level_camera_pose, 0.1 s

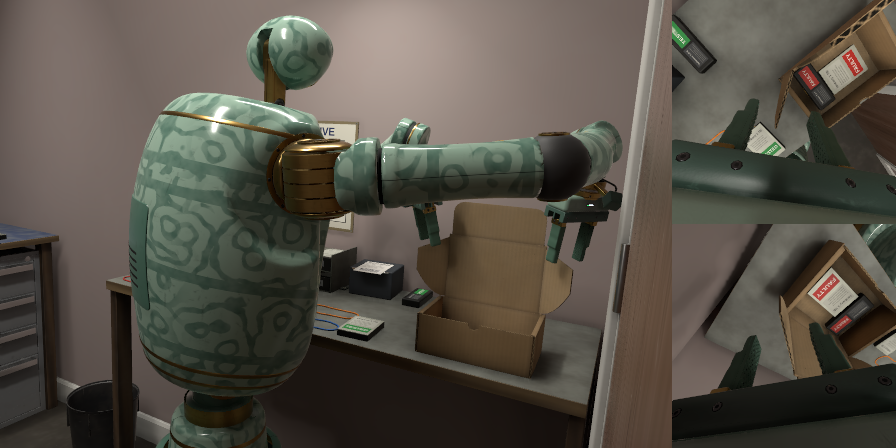R 446 197 979, -6 99 16, -92 1 -40, 56. L 208 197 1102, 27 96 6, 18 1 -98, 56. Base. Camera 410, 1 16 99, 100 -5 0
R612549495494599516408501460056 L552549525527596506518501402056 B500500500

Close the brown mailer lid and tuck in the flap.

R616548497492599511424501435056 L551548530525597498489501401056
